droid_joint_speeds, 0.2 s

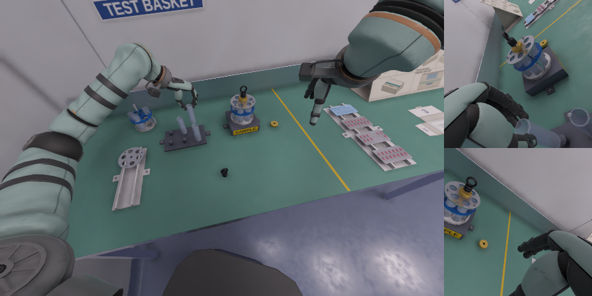R joints 134 63 -99 115 -121 82 -121, 528 -99 230, 0 0 -100, 100 0 0, 81, tips 13 -10 103, 18 89 104, 3 90 105. L joints 62 64 -24 92 110 -90 16, 600 268 132, 0 0 -100, -72 69 0, 18, tips 12 -23 105, 19 -53 106, 4 -54 106. Torso joints 160. Base. Camera 198 22 464, 57 19 -80, 24 -97 -6

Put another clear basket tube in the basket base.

[0.00, 0.00, 0.00, 0.00, 0.00, 0.00, 0.00, 0.00, 0.000, 0.000, 0.000, 0.000, 0.000, 0.000, 0.000, 0.000, 0.000, 0.22, 0.29, 0.09, -0.30, 0.41, -0.28, -0.06, 0.96, 0.000, 0.000, 0.000, 0.000, 0.000, 0.000, 0.000, 0.000, 0.000, 0.000, 0.000, 0.000, 0.00]
